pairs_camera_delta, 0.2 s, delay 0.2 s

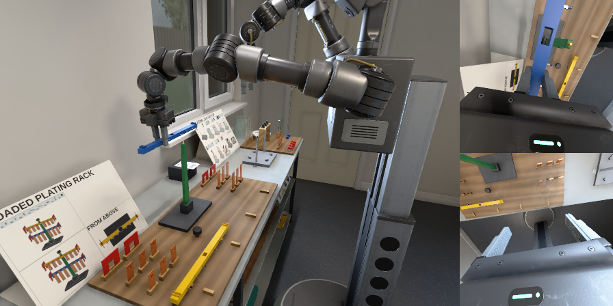R 71 -256 1081, -1 93 36, 30 -34 89, 110. L -243 -40 967, 5 88 47, 93 14 -35, 22. Base. Camera 654, 1 -93 -36

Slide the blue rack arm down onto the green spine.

R: position x=+0 y=+0 z=-1 | L: position x=+41 y=+13 z=-14 rotation rx=+0.5 ry=+0.1 rz=-0.1 grip=-22 | base forward=+0 left=+0 turn_left=+0.0
